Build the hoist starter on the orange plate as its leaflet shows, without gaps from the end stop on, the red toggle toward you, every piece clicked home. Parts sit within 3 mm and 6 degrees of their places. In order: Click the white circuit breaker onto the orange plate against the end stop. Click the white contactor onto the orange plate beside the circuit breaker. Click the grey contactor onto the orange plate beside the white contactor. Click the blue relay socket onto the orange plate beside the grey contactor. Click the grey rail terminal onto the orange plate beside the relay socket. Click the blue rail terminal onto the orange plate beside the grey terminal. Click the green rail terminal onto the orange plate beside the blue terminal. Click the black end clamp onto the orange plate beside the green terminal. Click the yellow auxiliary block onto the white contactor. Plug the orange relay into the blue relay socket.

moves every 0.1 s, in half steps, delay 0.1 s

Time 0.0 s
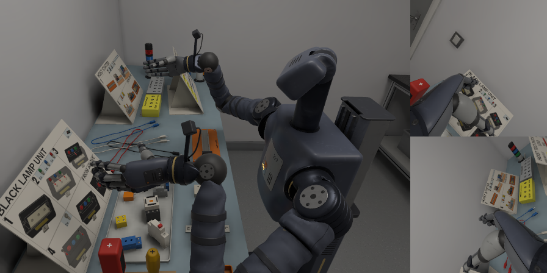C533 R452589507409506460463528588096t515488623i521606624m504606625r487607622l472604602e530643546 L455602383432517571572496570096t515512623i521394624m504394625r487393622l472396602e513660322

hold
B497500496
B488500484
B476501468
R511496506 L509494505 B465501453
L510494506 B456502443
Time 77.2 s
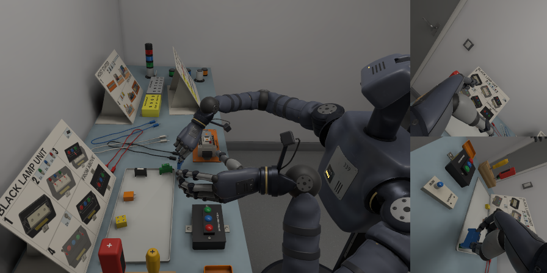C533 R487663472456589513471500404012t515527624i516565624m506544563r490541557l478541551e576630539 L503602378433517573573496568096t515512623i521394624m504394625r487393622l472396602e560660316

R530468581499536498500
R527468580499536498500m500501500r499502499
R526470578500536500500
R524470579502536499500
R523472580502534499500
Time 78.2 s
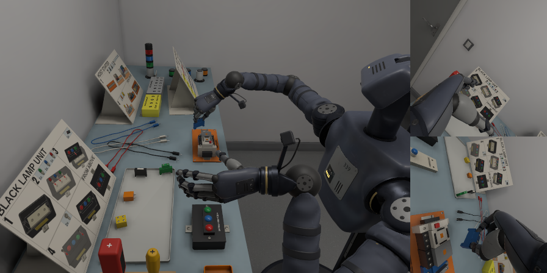C533 R502647518475589538417500445013t515527624i516565624m506545563r490543556l478541551e605618549 L503602378433517573573496568096t515512623i521394624m504394625r487393622l472396602e560660316

R520492574500536500500
R516506565500536500500
R512528552502536499500
R509546535502534499500
R505566520500530500500
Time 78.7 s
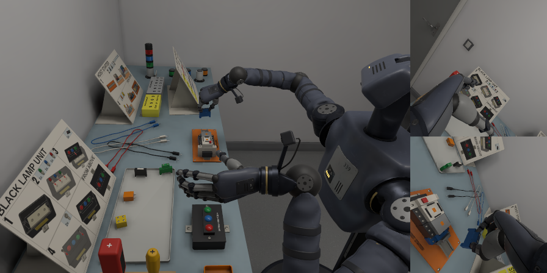C533 R508649536489589544403500477013t515527624i516565624m506545563r490543556l478541551e610616550 L503602378433517573573496568096t515512623i521394624m504394625r487393622l472396602e560660316

R502578510500526500500
R502578504500516500500
R500568500500508500500
R499550498500504500500
R499534498
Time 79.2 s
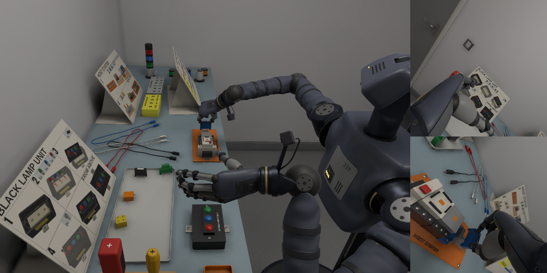C533 R509669539498589545400500494013t515527624i516565624m506545563r490543556l478541551e608618550 L503602378433517573573496568096t515512623i521394624m504394625r487393622l472396602e560660316

R502516499
R502504499
hold
hold
R499504498504502500500
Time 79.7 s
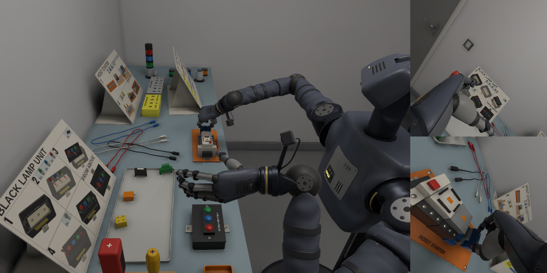C533 R509672538498589545400500494013t515527624i516565624m506545563r490543556l478541551e608618550 L503602378433517573573496568096t515512623i521394624m504394625r487393622l472396602e560660316

R499510494507502501500
R500516491507502501500t505535485
R501518493507502501500
R500518496
R500518500
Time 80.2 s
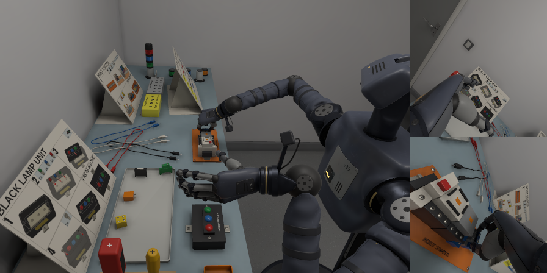C533 R508676537498586550400500496013t515527624i516565625m506545563r490543556l478541551e605620549 L503602378433517573573496568096t515512623i521394624m504394625r487393622l472396602e560660316

R500518500
R502522499
R501528502
R501532502
R499532503
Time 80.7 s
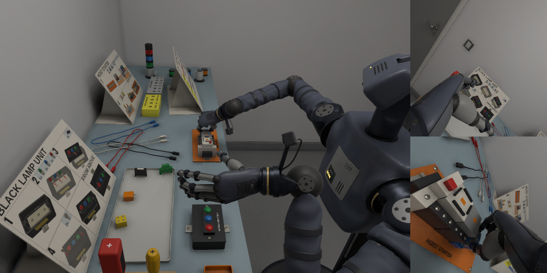C533 R509677537496586551400498496013t513528623i515566624m506545563r490543556l478541551e605620549 L504602377433517573573496568096t515512623i521394624m504394625r487393622l472396602e560660316

Rt506534486
R499524503 L493502503
R499514503
R499504503
R498494501 L497500503
R500494500
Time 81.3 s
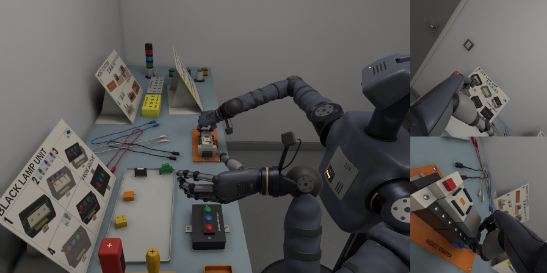C533 R508677537497586551400499496013t514527624i515565624m506545563r490543556l478541551e605620549 L503602377433517573573496568096t515512623i521394624m504394625r487393622l472396602e560660316

R501494502
hold
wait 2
R500498500t502527490i504474490 L500500500
R500500500t500510498i501491498
R499498498t500499500i499501500
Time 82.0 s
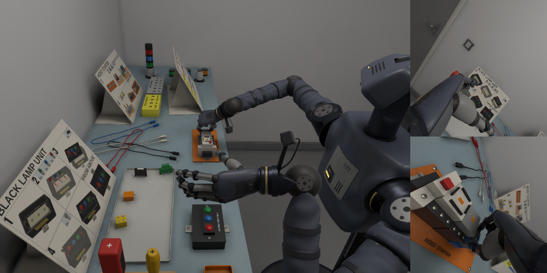C533 R508676537497586550400499496014t515527624i517566625m506545563r490543556l478541551e605620549 L503602377433517573573496568096t515512623i521394624m504394625r487393622l472396602e560660316

R499494498t500498500i499502500
R497480497497500499500t500497500i500503500
R492466493493498499500t500497500i500504500
R484460483484496498500t500488499i500512500m500499505r500498504l500500503
R475460474475494498500t500483500i499518500m500498507r500499503l500499503
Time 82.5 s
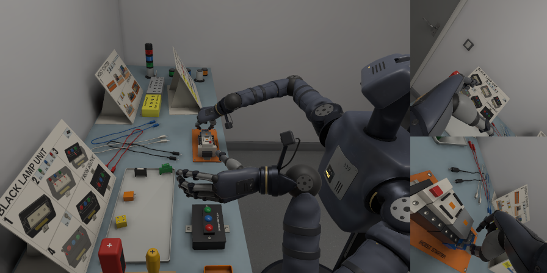C533 R506670535497589545400500494025t515519624i516573625m506545564r490543557l478541552e605620549 L503602377433517573573496568096t515512623i521394624m504394625r487393622l472396602e560660316

R466462463469494499500t500487500i499513500m500498508r500498506l501498506 L500500500
R461470452465494496500m500500506r500499504l500499503
R457478443463492495500r500500504l500500503e453514493
R454486435463492497500i500501500m500501502r500500502l500500502e449510488
R451494430465492496500r500500502
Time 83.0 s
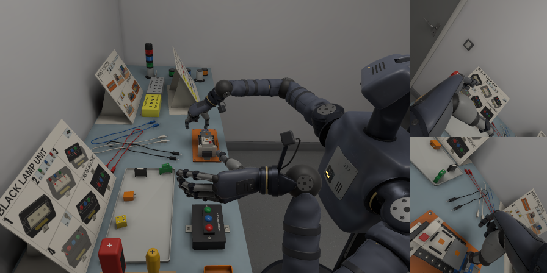C533 R495663520498599513401500487044t515506624i515586625m506544573r490541564l478540558e594623547 L503602377433517573573496568096t515512623i521394624m504394625r487393622l472396602e560660316

R452502427464490494500m500500501r500500502l501500501
R453506425464490494500r500500502l501500501
R455512424464492494500r500499501
R454514422464492494500r500499501l500499501
R455516424464492494500
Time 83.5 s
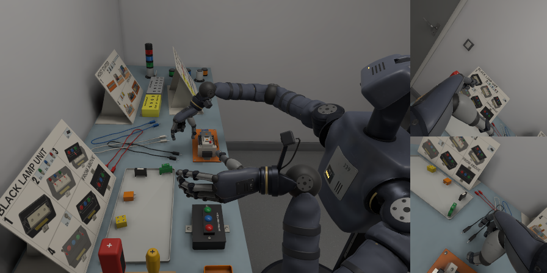C533 R482665497505598479402500478044t515506624i515587625m506544574r490540566l479539559e578629540 L503602377433517572573496568096t515512623i521394624m504394625r487393622l472396602e560660316

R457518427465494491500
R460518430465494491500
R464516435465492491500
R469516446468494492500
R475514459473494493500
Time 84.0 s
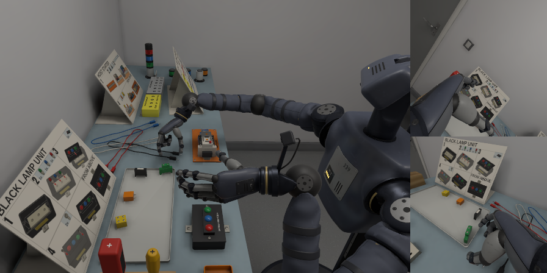C533 R472669478515585449404500472044t515506624i515587625m506544574r490540566l478539560e564638529 L503602377433517572573496568096t515512623i521394624m504394625r487393622l472396602e560660316

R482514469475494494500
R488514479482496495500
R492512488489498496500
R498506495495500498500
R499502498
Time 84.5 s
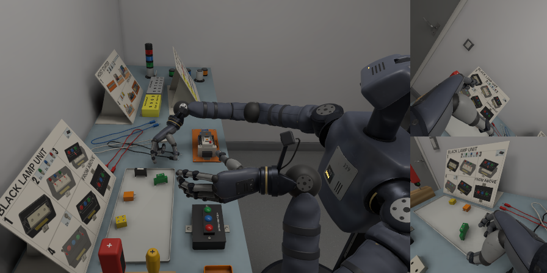C533 R468672472521575438405500468044t515506624i515587625m506544574r490540566l478539560e559642524 L503602377433517573573496568096t515512623i521394624m504394625r487393622l472396602e560660316

hold
hold
R500480500
R499462503
R497458512e495476504
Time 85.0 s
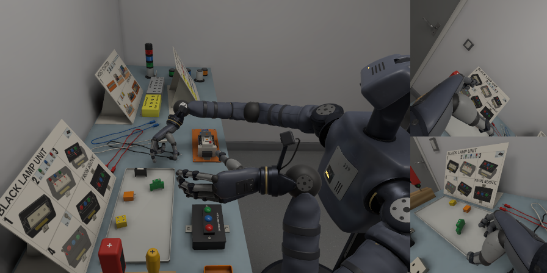C533 R468668472521575438405500469044t515506624i515587625m506544574r490540566l478539560e559641524 L503602377433517573573496568096t515512623i521394624m504394625r487393622l472396602e560660316

R494460525
R487466541
R483470549
R485472540
R491476524
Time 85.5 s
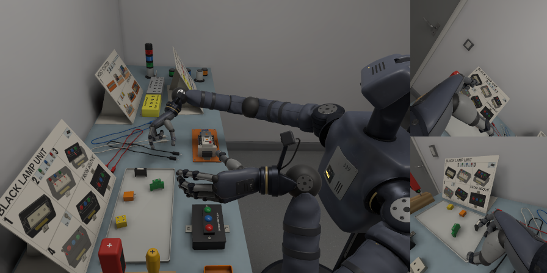C533 R465659482521575438405500469044t515506624i515587625m506544574r490540566l478539560e556635523 L503602378433517573573496568096t515512623i521394624m504394625r487393622l472396602e560660316

R497486512
hold
hold
hold
hold
R502506479503500501500
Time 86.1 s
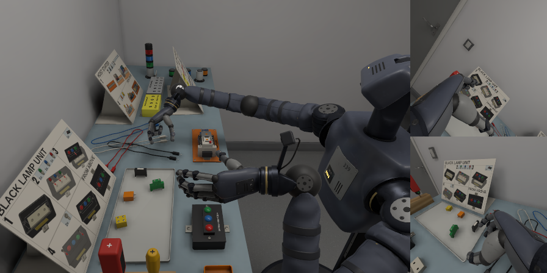C533 R464657484521576438405500468044t515506624i515587625m506544574r490540566l478539560e555634522 L503602377433517573573496568096t515512623i521394624m504394625r487393622l472396602e560660316

R500514456505498502500
R499522435511496504500
R497528416513496505500e490506487
R497534405513496505500e485506481
R496534403513496505500
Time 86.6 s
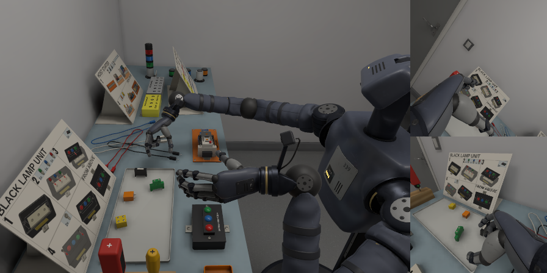C533 R464664465520582446406500466044t515506624i515587625m506544574r490540566l478539560e553636519 L503602377433517573573496568096t515512623i521394624m504394625r487393622l472396602e560660316

R498530413513496505500
R500526428511496506500
R499522450509498505500
R502520471
R501510487501500502500
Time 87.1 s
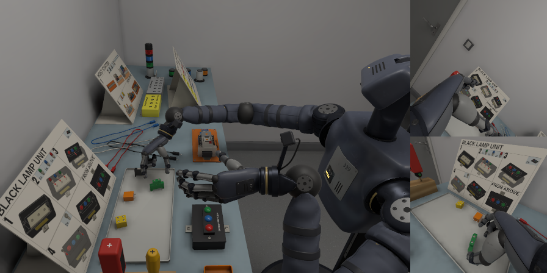C533 R463671448518587455407500463044t515506624i515587625m506544574r490540566l478539560e549638513 L503602377433517573573496568096t515512623i521394624m504394625r487393622l472396602e560660316

hold
hold
hold
R501512502
R499526503
R498532501
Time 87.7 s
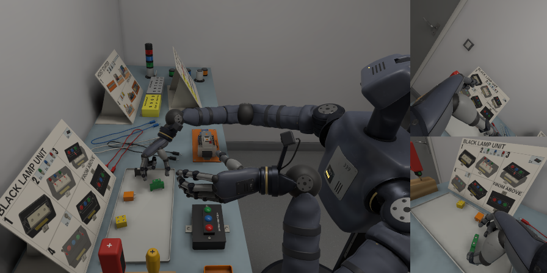C533 R463674448518587455407500463044t515506624i515587625m506544574r490540566l478539560e549640513 L503602377433517573573496568096t515512623i521394624m504394625r487393622l472396602e560660316

R500532500
R500528500
R500520500
hold
hold
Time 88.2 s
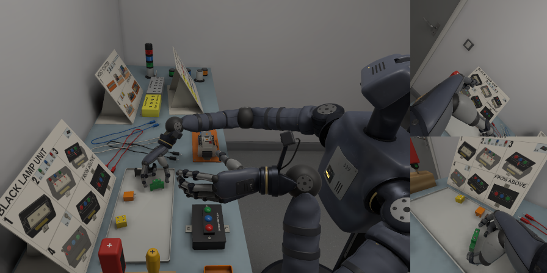C533 R463681448518587455407500463044t515506624i515587625m506544574r490540566l478539560e549643512 L503602377433517573573496568096t515512623i521394624m504394625r487393622l472396602e560660316

hold
R501502502t500506500i500494500
R502506504502500499500
Rt500505500i500494500
Rt500504500i500495500
Rt500504500i500495500
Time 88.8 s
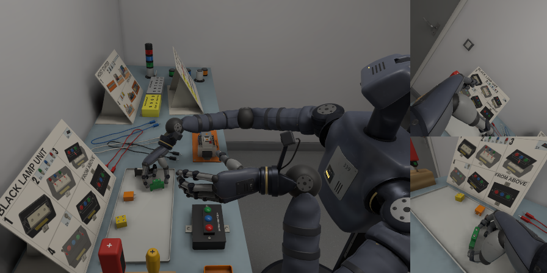C533 R463682448518588455407500463035t515512624i515580625m506544574r490540566l478539560e550643512 L503602377433517573573496568096t515512623i521394624m504394625r487393622l472396602e560660316

Rt500504500i500495500
Rt501506500i501494500
R503498501t501520497i502480496m500500498r500500497l501501498
R507486510t502534491i504467490m500500497
R511474526t503538489i505464488m500500497r500500497l501500497e511484524
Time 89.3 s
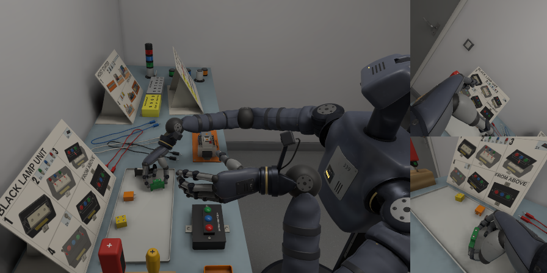C533 R464681449518588455407500463030t515515624i515576625m506544573r490540565l479539558e550643513 L503602377433517573573496568096t515512623i521394624m504394625r487393622l472396602e560660316

R521468547499502498500t504539488i506462487m500500497r500500497l501500498e522478540
R530468568499504498500m500500497r500500497l501500498
R535466583500506500500m500500497r500500497l500500498
R538466590500508500500m500500497r500500497l500500498
R541466591500508500500
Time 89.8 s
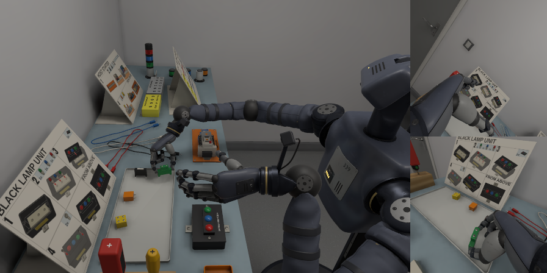C533 R471672466516588455406500467029t516516624i514576625m506544568r490540560l479540555e561638527 L503602378433517573573496568096t515512623i521394624m504394625r487393622l472396602e560660316

R542470589500506500500t502538488m500500497r500501497l500501498
R540470589499506498500
R541468591499506498500m500500497l500501498
R541470591500508500500
R541470591500508500500m500501499r500501499l500501499e558468536
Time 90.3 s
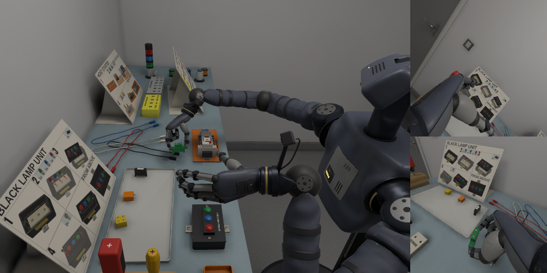C533 R482664491513588453404500474029t516516624i514576625m506544564r490541557l478541552e578632540 L503602377433517573573496568096t515512623i521394624m504394625r487393622l472396602e560660316

R541470591500508500500
R541470591500508500500
R543470590499508498500t502538488r499502499
R543470590499508498500
R541470591500508500500
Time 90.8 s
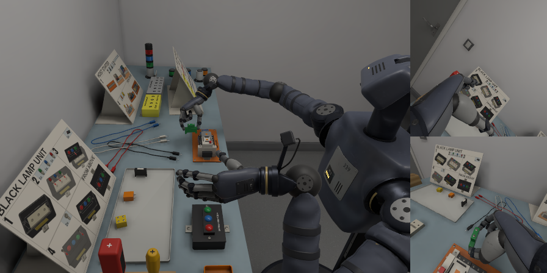C533 R494655517509587452402500482029t515516624i514576625m506545563r490542556l478542551e593625547 L503602377433517573573496568096t515512623i521394624m504394625r487393622l472396602e560660316

R540472589500510500500
R539482583500510500500
R538496575502508499500
R531516559502506499500
R521538541500506500500
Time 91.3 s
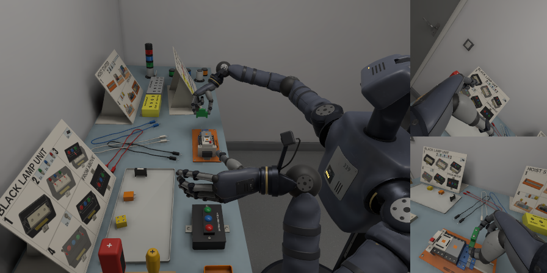C533 R505651539505588452400500490029t515516624i514576625m506545563r490543556l478542551e604619549 L503602378433517573573496568096t515512623i521394624m504394625r487393622l472396602e560660316

R514564527499506498500
R511582515
R508580507502502499500
R503568503
R500550500
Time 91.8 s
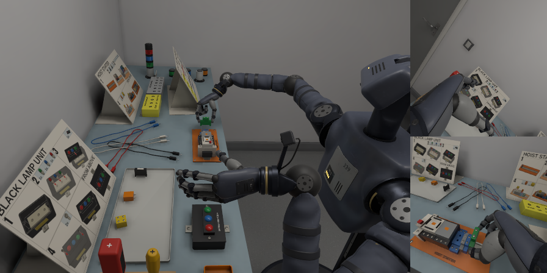C533 R508670545504588452400501494029t515516624i514576625m506545563r490543556l478542551e606620549 L503602378433517573573496568096t515512623i521394624m504394625r487393622l472396602e560660316

R500534500
R500518500
hold
hold
hold
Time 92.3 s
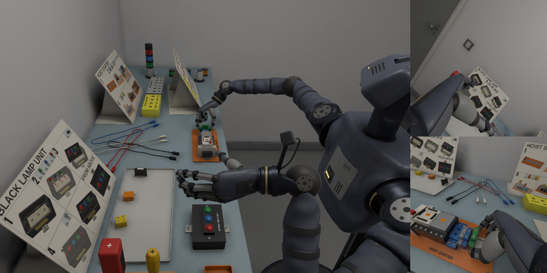C533 R508676545504588452400501494029t515516624i514576625m506545563r490543556l478542551e605621549 L503602377433517573573496568096t515512623i521394624m504394625r487393622l472396602e560660316

R501502497501502502500
R501506493
R500510491501502502500t501538488
R500514491502502504500
R501516493
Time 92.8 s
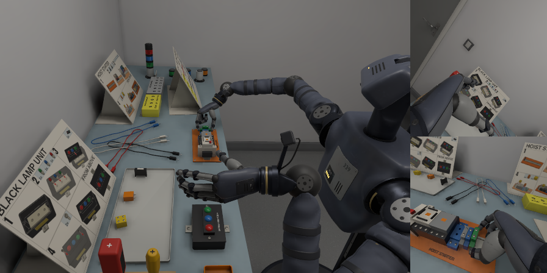C533 R508679543501588453400499496029t513516624i514576625m506545563r490543556l478542551e606620549 L503602377433517573573496568096t515512623i521394624m504394625r487393622l472396602e560660316

R501516497
R499516498500502500500t505538488i506461486
R500516500
R499522498502500499500
R499528498
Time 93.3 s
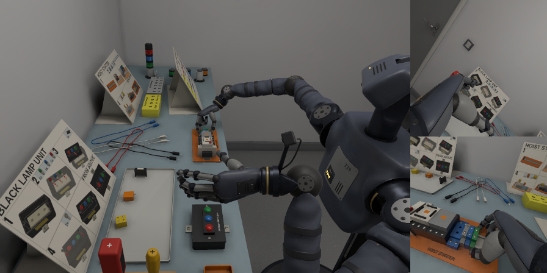C533 R508681543499588453400498497029t514516624i515576625m506545563r490543556l478542551e606620549 L504602377433517573573496568096t515512623i521394624m504394625r487393622l472396602e560660316

R501532497
R498534496t504538488
R498534496
hold
R500524496
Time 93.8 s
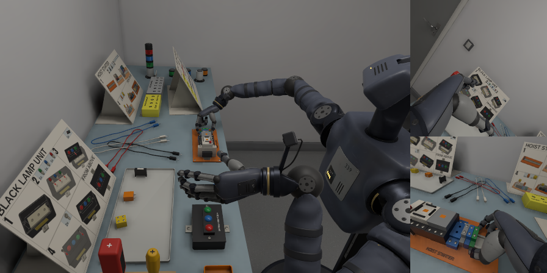C533 R508682543499589453400497497030t516515624i516575625m506545563r490543556l478542551e606621549 L504602377433517573573496568096t515512623i521394624m504394625r487393622l472396602e560660316

R500514496
R500504496
R501496497
R502496499
R502496499
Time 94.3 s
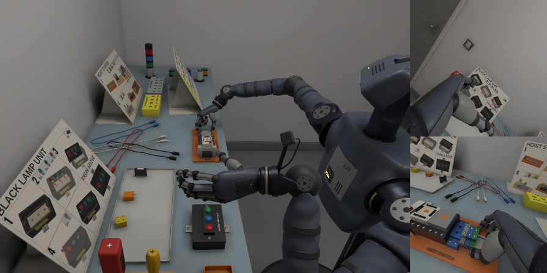C533 R508681543500589454400499497030t514516624i515576625m506545563r490543556l478542551e606620549 L503602378433517573573496568096t515512623i521394624m504394625r487393622l472396602e560660316

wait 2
R501498497t502521497i502480496
Rt501500500i500499500
R500496500t500499500i500501500
R499492498t501498500i501502500
R498480496t501497500i501503500
R493464494498500501500t501492500i500507500m500499503r500499502l500499501
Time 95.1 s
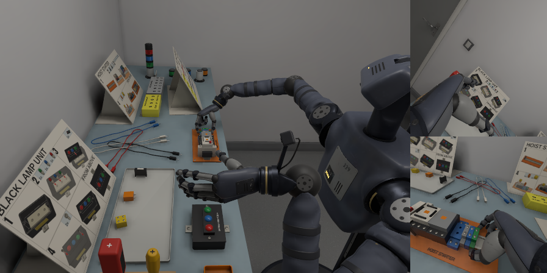C533 R508680542500589454400499497034t514512624i515579625m506545563r490543556l478542551e607619549 L503602378433517573573496568096t515512623i521394624m504394625r487393622l472396602e560660316

R478450479t501494500i500505500m500499506r501497503l500500503
R461442463496500500500t501498500m500500506r500498506l500499504
R445448446493498499500t501502500m500500506r500499504l501497504
R436460435493496499500m500500505l501498504
R430474426491494500500r500500502l501499504e429526484
